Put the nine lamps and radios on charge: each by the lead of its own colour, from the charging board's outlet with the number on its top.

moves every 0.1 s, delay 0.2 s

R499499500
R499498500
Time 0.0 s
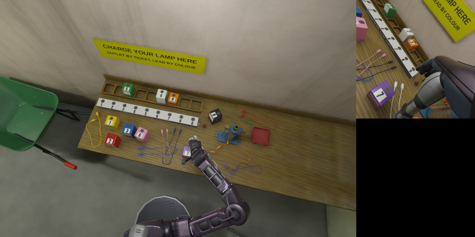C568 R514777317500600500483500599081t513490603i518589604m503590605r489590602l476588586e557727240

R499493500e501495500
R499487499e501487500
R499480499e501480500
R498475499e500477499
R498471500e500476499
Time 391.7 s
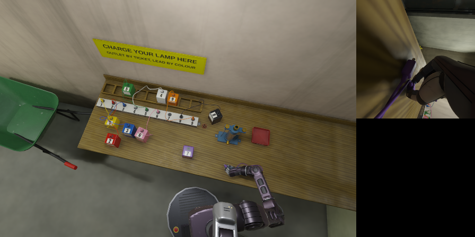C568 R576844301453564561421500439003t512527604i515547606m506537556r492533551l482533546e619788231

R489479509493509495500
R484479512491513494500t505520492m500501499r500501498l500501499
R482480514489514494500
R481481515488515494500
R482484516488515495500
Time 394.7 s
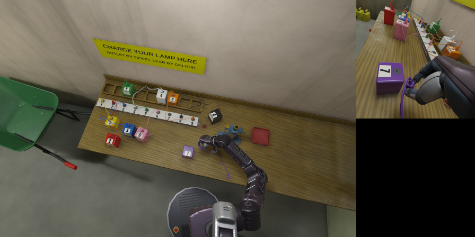C568 R528812330473593473429500571003t516527604i515548606m506538553r492535547l482535543e601785278

R477501498493515510500
R477502499494516511500
R480504498495514510500
R483506498496511509500
R488509499497508506500
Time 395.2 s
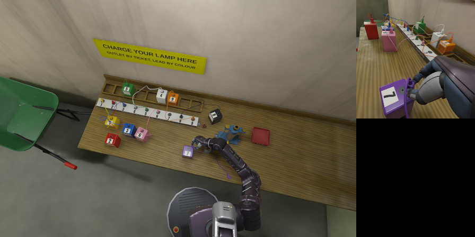C568 R516812329450582472450500587003t515527604i515548606m506538553r492536547l482535543e594792273

R492511499498505504500
R496508499
hold
hold
R499500499
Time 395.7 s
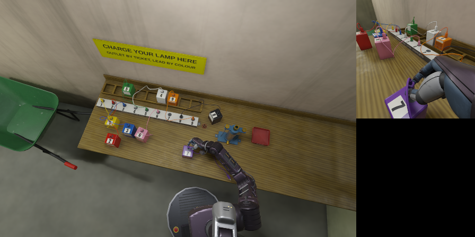C568 R512816329441576474459500591003t515527604i515548606m506538553r492536547l482535543e591795270

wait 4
R499500499
hold
hold
R500503499506500503500
R501507499510500505500
R501508499509500504500
R500506499504500502500
R499505499502500501500
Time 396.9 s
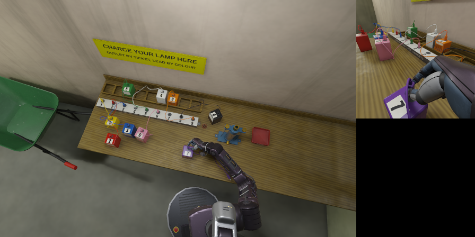C568 R512818329438576481459489591003t515527604i515548606m506538553r492536547l482535543e592797266

R499506499502500501500
R500507499503500501500
R500508498503500501500
R499506498502500501500
hold
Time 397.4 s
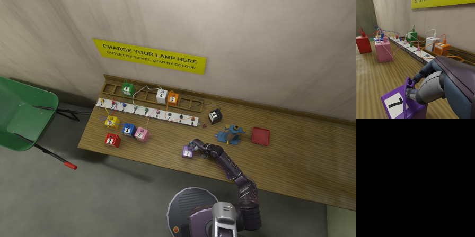C568 R512820329436575484460485590003t516527604i515548606m506538553r492536547l482535543e593797264

Rt500519493i503478490
hold
hold
hold
R499506499501500499500t500523491i505475487
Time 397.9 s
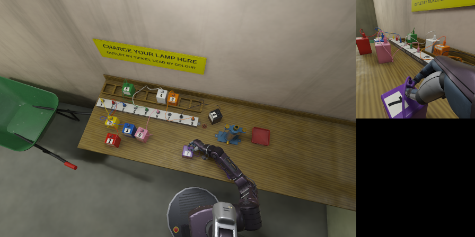C568 R512820329435574485460483590003t516527604i513548606m506538553r492536547l482535543e593797264

R499508499501500500500t500524490i506474486
R499509498502500500500
R499509498502500500500t499524490
R500511498
R500512498501500500500
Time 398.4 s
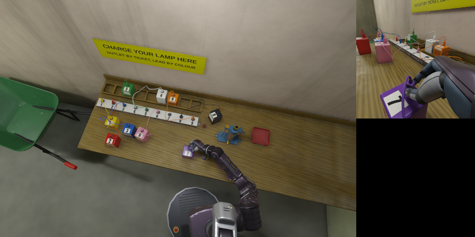C568 R512821329434574487460480590002t516528604i513548606m506538553r492536547l482535543e593798263

hold
R499511498
hold
hold
R499505499499500499500t499511496i503485494
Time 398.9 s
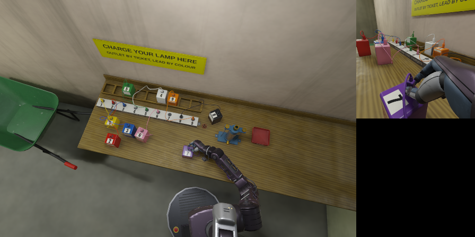C568 R512822328433573489461477589001t517530603i513549606m506538553r492536547l482535543e594798262

R498501500500500500500t500499500i500499500
R498500500t500498500i500502500
Rt500496500i499504500
Rt498491500i499511499m500500502r500500501l500500501
Rt496488501m500499504r500499504l501498502
Rt496493501i500506499r500499503l501499504
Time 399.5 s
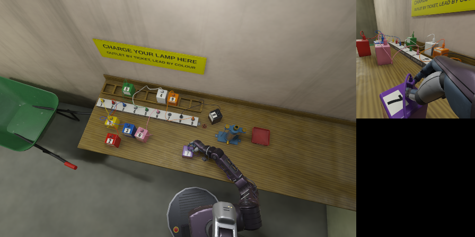C568 R512822328433573489461477589009t517525604i513554606m506538553r492536547l482535543e594798262

Rt497498501m500499506r500499505l500499503
R504495499i500499500m499500505
R513488498500501499500m499500505l500500503
R527484492502503497500t499501500r500500502
R541486484506506495500
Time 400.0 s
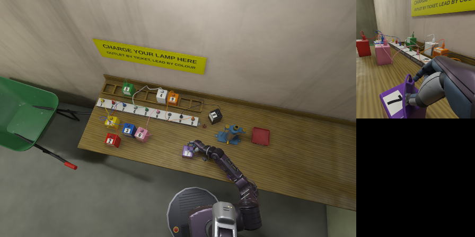C568 R514820328433574490461477589017t513518605i513560605m505536561r492534553l482533547e595797261

R551491476509508494500l500500501
R554494472511509493500r500500501l500500501
R553497470512509492500
R551500471513509492500r500499501
R551502471513509491500
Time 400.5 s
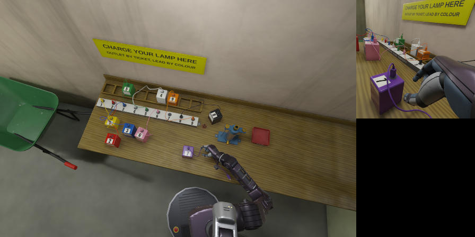C568 R539815319441580510470467590017t513519605i513560605m505536562r492534555l482533550e613792242

R552503470513510491500
R552503470512512490500
R551503470510513490500
R550504471508515488500
R550504471507516487500
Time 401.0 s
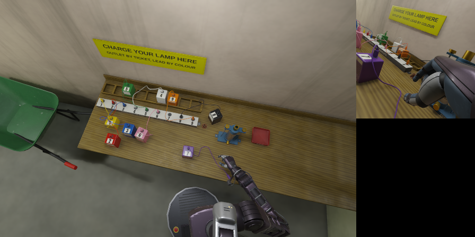C568 R565816306457583536480453586017t513519605i513560605m505536562r492534556l482533550e621782213

R549504472505517487500
R547504474502517487500
R544504476500517486500
R541504477499517486500
R539503478497518486500
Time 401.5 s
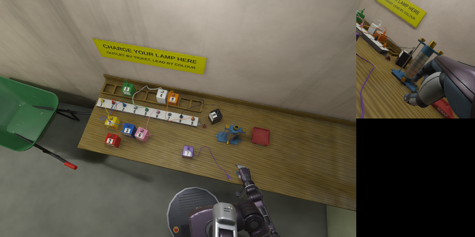C568 R592817292490586550493449586017t513519605i513560605m505536562r492534556l482533550e610775189

R537503479496518487500
R535503480495517487500
R534503482493516487500
R532503483492516488500
R531502484491516488500
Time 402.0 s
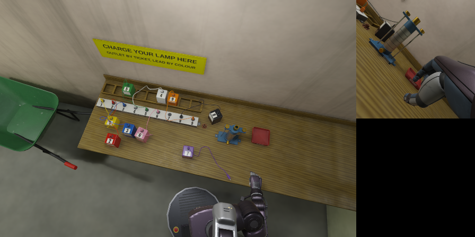C568 R610818283520588543506455589017t513519605i513560605m505536562r492534556l482533550e593776179

R530502484491516488500
R529502485490515488500e484511506
R528502486489515489500e496508506
R529502486488514489500e501509508
R529502486488514489500e499512511
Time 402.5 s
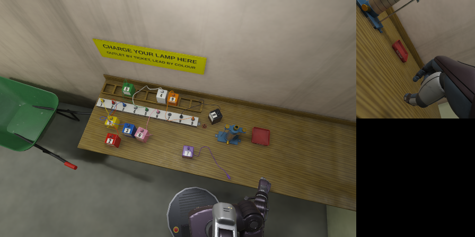C568 R626819275546586521522466592017t513519605i513560605m505536562r492534556l482533550e584780180

R529502486487514490500
R529502486487514490500
R529502487486513490500
R529502486486513490500
R530502486485513491500e517507515
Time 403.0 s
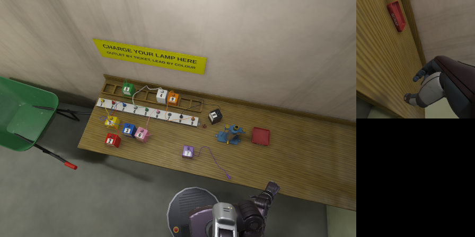C568 R642820266562578490539480590017t513519605i513560605m505536562r492534556l482533550e584787187

R531503485485512492500e529500512
R531503486484512492500e531499512
R528503487485511493500e523502514
R522501490487509494500
R513500494491506496500
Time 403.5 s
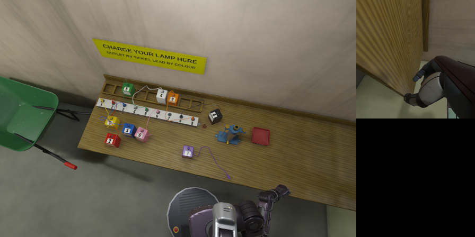C568 R658821258567562459555496583017t513519605i513560605m505536562r492534556l482533550e595788193

R505500498
hold
hold
hold
hold
hold
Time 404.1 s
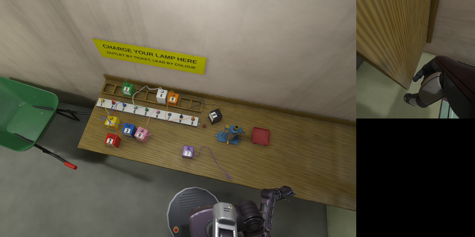C568 R662821257566556451559500581017t513519605i513560605m505536562r492534556l482533550e597789196

R498500502
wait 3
B501502500
B505508500
B510518500
R497499502499500499500 B515527499
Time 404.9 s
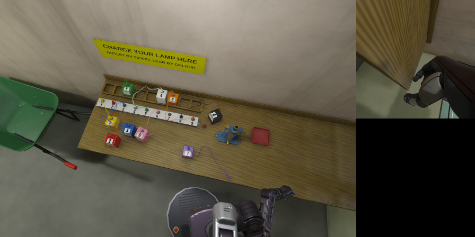C568 R661822257566557451559500581017t513519605i513560605m505536562r492534556l482533550e595789197

B520536499
B525543499
R499499501 B528550500
B531554499
B533558499
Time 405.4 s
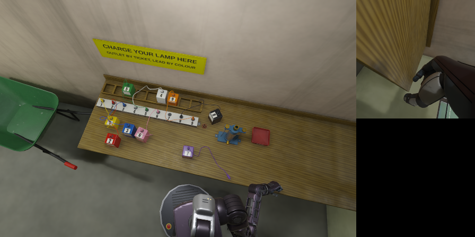C568 R637822266567556451559500580017t513519605i513560605m505536562r492534556l482533550e574790205

B535561499
B535563499
B534562499
B533559499
B531554500
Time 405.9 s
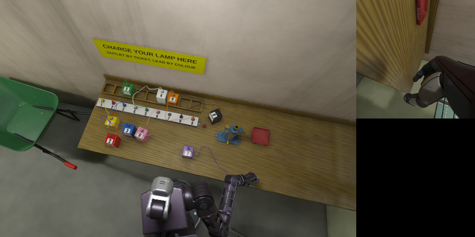C568 R606821277567556450560500580017t513519605i513560605m505536562r492534556l482533550e540790217

B528549499
B524543499
B520535499
B515527500
B510518500
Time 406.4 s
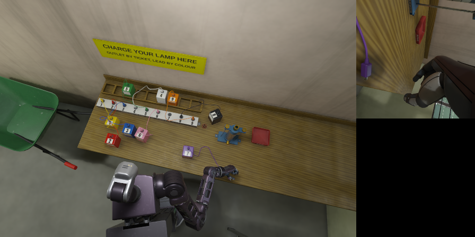C568 R579821287566556450560500580017t513519605i513560605m505536562r492534556l482533550e514790227

B504508500
hold
hold
R501494500500502500500 B500500500
R500490500500505500500
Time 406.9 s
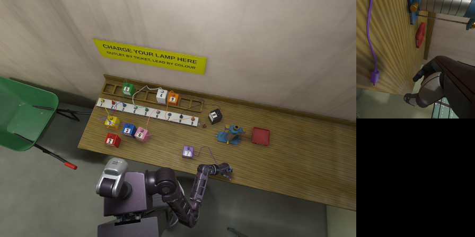C568 R575822288566556450560500580017t513519605i513560605m505536562r492534556l482533550e509790229

R502505500500510500500
R506527499500515500500
R507539500500515500500
R505537500500513500500
R503529500500509500500
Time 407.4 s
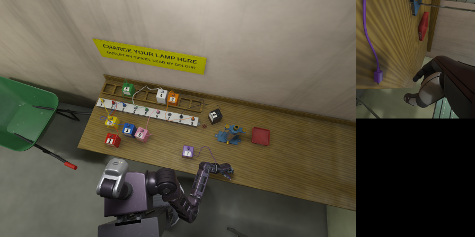C568 R577830287555556438575500567017t513519605i513560605m505536562r492534556l482533550e507795237

R501521500500505500500
R500511500
hold
hold
hold
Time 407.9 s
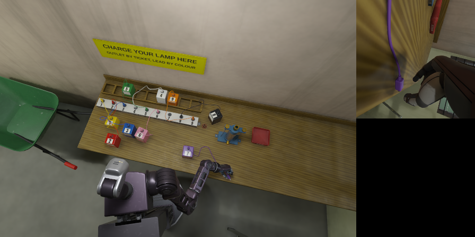C568 R578838287551556435579500562017t513519605i513560605m505536562r492534556l482533550e506798243

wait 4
R499503501500504500500
R499508502500508500500
R498513502500509500500
R498514502500507500500
R498511501
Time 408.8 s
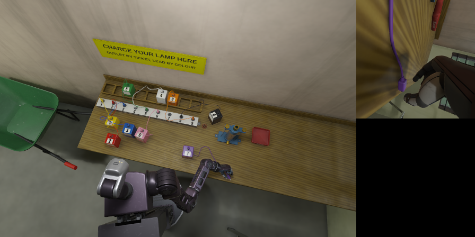C568 R578841287545556431583500555017t513519605i513560605m505536562r492534556l482533550e505800248

R499506501
hold
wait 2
R499500500t500506500i500495500
hold
Ri500495500
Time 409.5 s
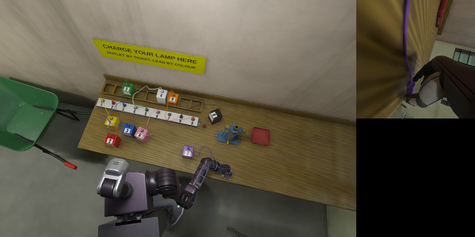C568 R578844287543557430585500553017t513519605i513560605m505536562r492534556l482533550e505800250

Rt500505500i500495500
Rt500505500i500495500
Rt500505500i501494500
Rt500505500i501494500
Rt500504499i500495499
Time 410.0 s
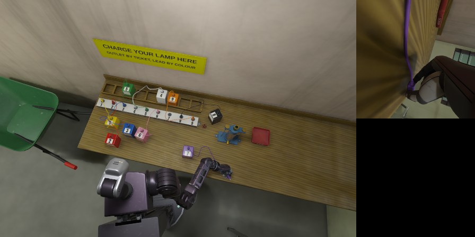C568 R578844287543557430585500553005t513527605i513553606m505536562r492534556l482533550e505800250

Rt501512496i502488496m500500498r500501498l501500499
Rt502519492i503481492m501500497r500500497l501500498
Rt503522491i504480491
Rt503523491i504479491m500500497r500500498l500500498
Rt502522491m500500497r500500498l500500498
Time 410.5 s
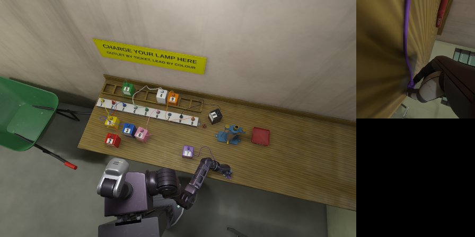C568 R578844287543557430585500553002t513529605i513550606m505537560r492534553l483533548e505800250

Rr500500498
Rm500500497r500500498l500500498
R499497501500500499500
R497488504m500500497r500500498l500501498
R493477507501498497500e491502499
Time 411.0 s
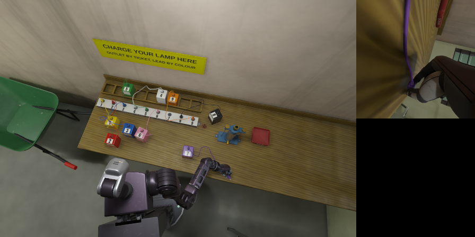C568 R578844287543556430585500553002t513529605i513550606m505537556r492534551l482533546e505801250

R488468512506496495500e485503494
R483465516512493492500t503522491m500501498r499501498l500501498
R482466518516491492500
R482470518517491492500
R483474517517491493500e491495483
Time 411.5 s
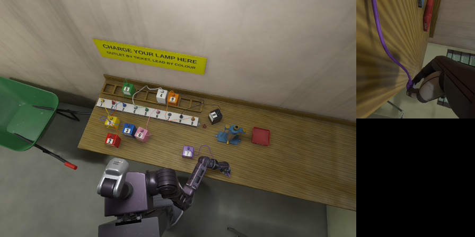C568 R573831293552560439581488558002t513529605i513550606m506537553r492534548l482535543e499801245

R483475518517490493500r500501500e494494481
R483477518517489494500e495493482
R482479518517489495500e499492482
R481480519517489497500e508489480
R480482520517489498500e517486480
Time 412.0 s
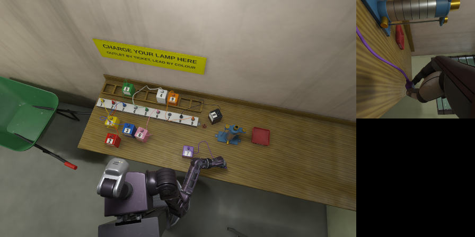C568 R565819302567568469568462563002t513529605i513550606m506538553r491535547l482535543e495798237

R479484522517488500500e522485482
R478486523517487502500e524485486
R477489525516487504500e526486490
R475492526516487505500e520490495
R474495528515487506500e509496500
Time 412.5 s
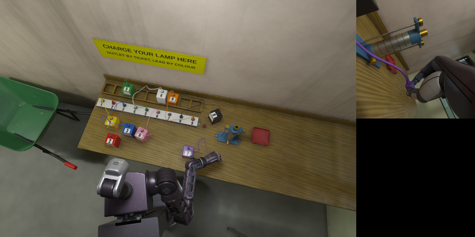C568 R555811313569572503556444561002t513529605i513550606m506538553r491535547l482535543e505791229

R473498529514487508500e502501503
R472499531512487510500
R471501533511487512500
R469500535510487513500
R468499536508487514500e511505518
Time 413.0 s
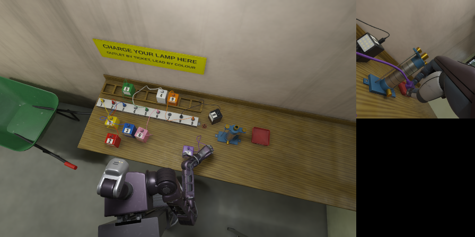C568 R541810328554576534551437559002t513529605i513550606m506538553r491535547l482535543e508792232

R467497536505487515500
R467497536503488517500
R467496536501489518500
R467495537499490519500
R468494536497491519500e519504542
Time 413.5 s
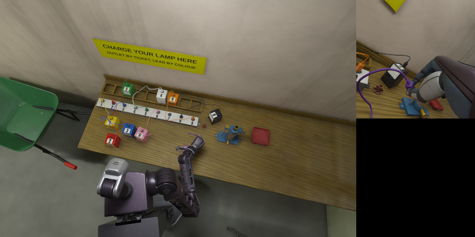C568 R525809346524583551554445564002t513529605i513550606m506538553r491535547l482535543e513795244

R468494536496492519500e515503545
R468496536495493519500
R466498538494495519500
R464502540493497519500
R462507542492500519500
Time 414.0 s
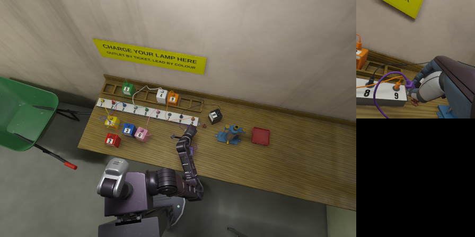C568 R507807363490588546559468574002t513529605i513550606m506538553r491535547l482535543e517798266

R462514543492503518500
R464520542492506515500
R464527540492509513500
R467531536494511510500e464499535
R472532528499510507500e477498523
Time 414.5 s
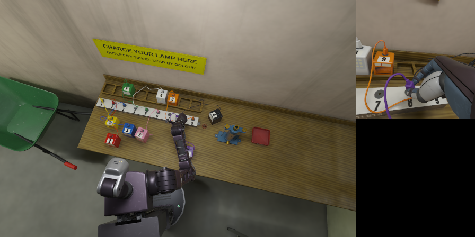C568 R488814383465587535567497574002t513529605i513550606m506538553r491535547l482535543e501801290

R481529519504509503500e486499510
R490522509506507500500e493502500
R496513502507504499500e498502495
R499506499e501502495
R500502499502501499500e501501497
